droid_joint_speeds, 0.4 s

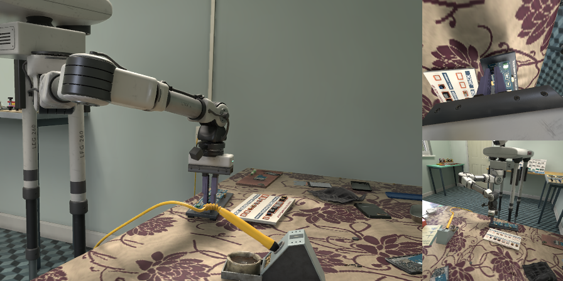R joints 29 96 -100 119 91 -79 -23, 607 210 52, -1 0 -100, -92 -38 1, 9. Torso joints 433. Base. Camera 1211 -631 332, -58 81 -12, 81 59 4

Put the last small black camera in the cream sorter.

[-0.30, -0.02, 0.02, -0.71, 0.10, -0.05, -0.20, 1.00, 0.000, 0.000, 0.000, 0.000]
